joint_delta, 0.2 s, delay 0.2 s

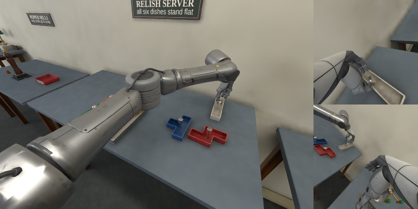R joints -1 94 50 116 -82 100 -151, 377 -418 297, 0 0 -100, 100 0 0, 104, tips 9 -10 133, 25 112 135, 7 113 135, -11 113 131. L joints 92 10 -70 51 76 -58 21, 797 -163 89, -1 0 -100, -77 64 1, 39, tips 14 -23 134, 25 -78 136, 7 -79 136, -11 -79 131. Torso joints 608. Base. Head 15 36. Camera 139 18 472, 78 21 -59, 26 -97 0

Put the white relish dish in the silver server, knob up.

R500499500500500500499500 L501494498492496504501501t500500500 B500500500
